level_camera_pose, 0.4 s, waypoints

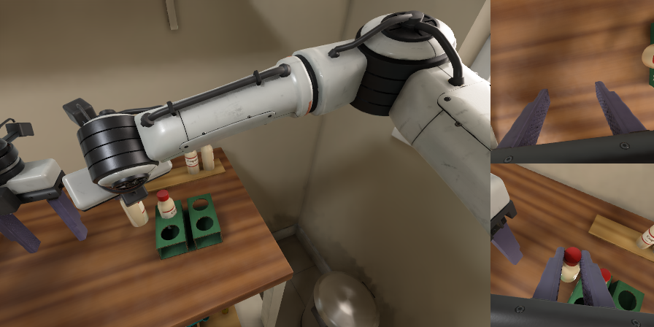R -242 320 320, -45 73 52, 75 0 66, 25. L -366 383 249, 0 100 0, 95 0 32, 71. Base. Camera 1351, 0 62 78, 100 0 0
R439580330455573552575500566025 L409596312500600500595500532071 B500500500

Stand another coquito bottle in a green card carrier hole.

R454581325455573551575500566000 L409596312500600500595500532070
